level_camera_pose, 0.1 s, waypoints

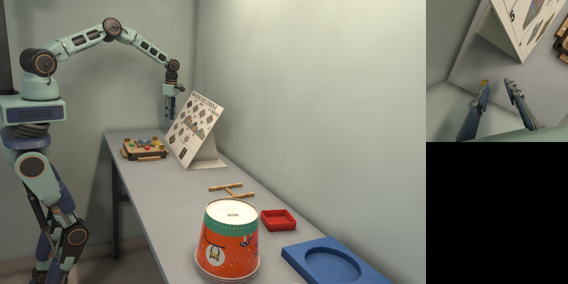R -206 441 1762, 0 100 -1, -37 -1 -93, 41. Base. Camera 543, 2 31 95, 100 -7 0
R448610691500600499463499407041 B500500500

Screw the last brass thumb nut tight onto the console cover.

R450615699500600500504500400041
